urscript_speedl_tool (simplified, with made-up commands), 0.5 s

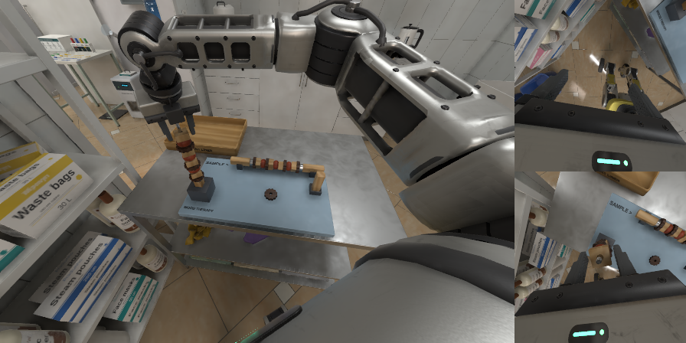R -199 254 381, -15 95 27, 87 0 49, 47. L -358 124 33, 0 100 0, 90 0 44, 110. Head -26 47. Camera 546, 0 73 69, 100 0 0

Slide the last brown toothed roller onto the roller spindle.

right: speedl(in_tool([-0.138, 0.008, 0.002, -0.05, 0.07, 0.14]), a=5)
right: rq_move(109)
left: speedl(in_tool([0.000, 0.000, 0.000, 0.00, 0.00, 0.00]), a=5)
left: rq_move(0)
set_head([0.00, 0.00])
